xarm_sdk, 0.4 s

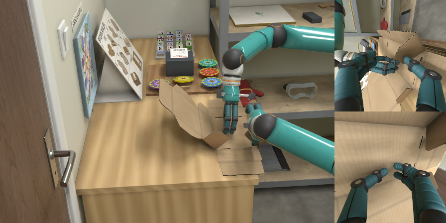R 623 -19 23, 11 40 -91, -6 92 39, 11, tips 0 -13 144, 12 15 146, -12 15 147. L 559 55 84, -2 -88 -47, 1 47 -88, 61, tips 0 40 146, 12 -38 146, -12 -38 146. Base. Camera 820 1253 801, 0 -88 -48, -100 2 -4
right.set_servo_cartesian([623.5, -18.8, 23.1, 156.7, 7.2, -179.3])
right.set_gripper_position(75)
right.move_thumb(0.0, -13.4, 144.0)
right.move_index(11.5, 15.0, 146.1)
right.move_middle(-11.5, 14.8, 146.7)
left.set_servo_cartesian([558.6, 54.8, 84.4, -117.9, 0.1, 178.6])
left.set_gripper_position(408)
left.move_thumb(0.0, 39.6, 145.8)
left.move_index(11.5, -37.9, 146.4)
left.move_middle(-11.5, -38.1, 146.4)
base.move(0.0, 0.0, 0.0)

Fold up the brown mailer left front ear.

right.set_servo_cartesian([620.8, -22.7, 7.8, 157.5, 6.1, -179.2])
right.set_gripper_position(257)
right.move_thumb(0.0, -40.1, 150.0)
right.move_index(11.5, 15.7, 146.2)
right.move_middle(-11.5, 14.6, 146.3)
left.set_servo_cartesian([544.7, 18.9, 60.2, -121.3, 0.2, 178.9])
left.set_gripper_position(403)
left.move_thumb(0.0, 38.7, 144.8)
left.move_index(11.5, -38.2, 146.4)
left.move_middle(-11.5, -38.2, 146.4)
base.move(0.0, -0.1, 0.0)
